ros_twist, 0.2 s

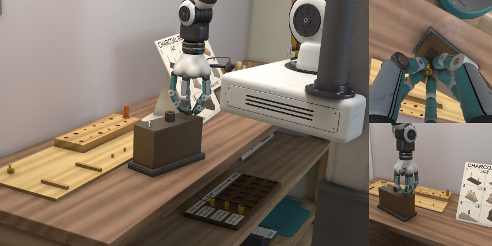R 452 -61 143, 0 0 -100, 30 95 0, 24, tips 0 -20 147, 19 -6 147, 12 16 146, -11 17 146, -19 -7 147. Base. Camera -531 1188 580, 60 -75 -29, -77 -64 6

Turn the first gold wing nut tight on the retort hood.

twist: {linear: {x: 0.009, y: 0.008, z: -0.004}, angular: {x: -0.01, y: 0.00, z: -1.93}}
gripper: {position: 0.024}
thumb: {thumb_x: 0.000, thumb_y: 0.000, thumb_z: 0.000}
index: {index_x: 0.000, index_y: 0.000, index_z: 0.000}
middle: {middle_x: 0.000, middle_y: 0.000, middle_z: 0.000}
ring: {ring_x: 0.000, ring_y: -0.005, ring_z: 0.000}
little: {little_x: 0.000, little_y: 0.000, little_z: 0.000}
cmd_vel: {linear: {x: 0.000, y: 0.000}, angular: {z: 0.00}}
